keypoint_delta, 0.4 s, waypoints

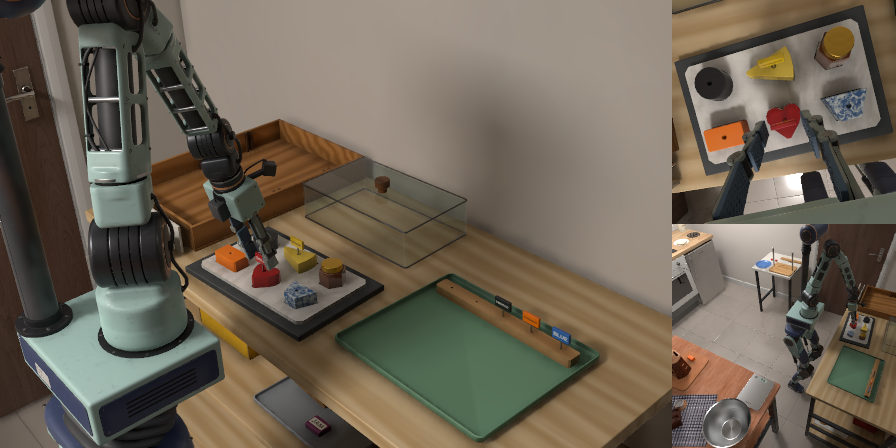R -192 858 1413, 20 96 18, 69 -1 -72, 50. Base. Camera 947, -2 49 87, 100 5 0

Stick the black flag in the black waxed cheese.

R503479500500500498500499498 B500500500
